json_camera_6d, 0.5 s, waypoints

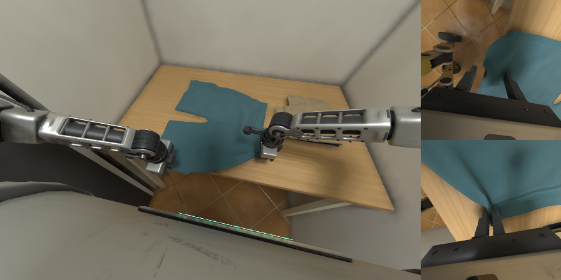R 207 63 587, 1 50 86, 21 -85 49, 9. L -163 98 559, 3 43 90, 21 -89 41, 60. Base. Head 12 57. Camera 542, 0 -54 -84
{"right": {"position": [0.207, 0.063, 0.587], "rotation": [-0.979, -0.172, 0.112, 0.206, -0.847, 0.491], "gripper": 0.009}, "left": {"position": [-0.163, 0.098, 0.559], "rotation": [-0.978, -0.176, 0.114, 0.208, -0.886, 0.413], "gripper": 0.060}, "base": [0.000, 0.000, 0.000], "head": [0.203, 0.998]}

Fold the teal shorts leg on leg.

{"right": {"position": [0.208, 0.064, 0.589], "rotation": [-0.978, -0.172, 0.114, 0.206, -0.846, 0.491], "gripper": 0.006}, "left": {"position": [-0.164, 0.101, 0.556], "rotation": [-0.978, -0.175, 0.113, 0.207, -0.886, 0.415], "gripper": 0.060}, "base": [0.000, 0.000, 0.000], "head": [0.204, 0.998]}
